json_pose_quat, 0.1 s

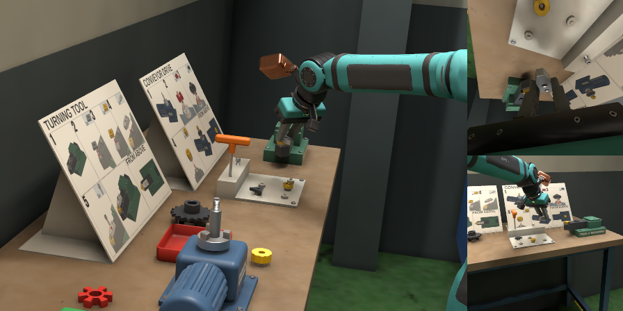R 550 -319 129, 41 -37 -83, 68 73 0, 22. Camera 85 1523 643, 30 -91 -29, -94 -33 7
{"arm": {"position": [0.550, -0.319, 0.129], "rotation": [0.270, 0.350, 0.891, -0.103], "gripper": 0.022}}

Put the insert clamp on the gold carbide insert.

{"arm": {"position": [0.566, -0.380, 0.133], "rotation": [0.256, 0.454, 0.842, -0.140], "gripper": 0.000}}
